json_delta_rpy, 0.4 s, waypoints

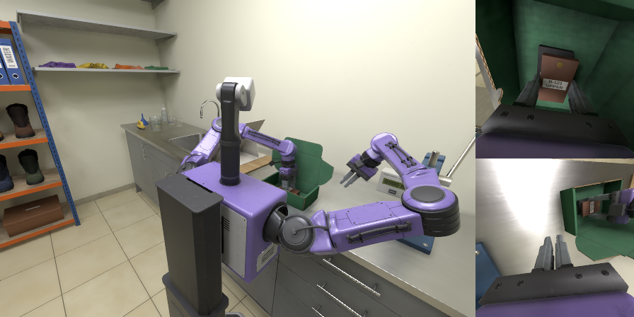R 505 -224 163, 0 47 -88, -1 88 47, 10. L 496 19 37, 0 -17 -99, 100 1 0, 54. Base. Camera -376 -427 579, 68 63 -37, 68 -73 2

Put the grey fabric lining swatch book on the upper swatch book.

{"right": {"position": {"x": -0.9, "y": 1.0, "z": -0.7}, "rotation": {"roll": 0.1, "pitch": -0.2, "yaw": 0.0}}, "left": {"position": {"x": -0.2, "y": 0.3, "z": -4.0}, "rotation": {"roll": -0.2, "pitch": 0.0, "yaw": 0.6}, "grip": 0.74}}
